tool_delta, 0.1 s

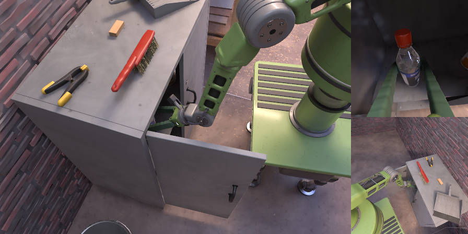R -169 951 581, -77 57 27, 33 0 94, 76. Camera 1550, -3 85 53, 100 4 0

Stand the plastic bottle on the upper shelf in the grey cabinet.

R498499501500500500491
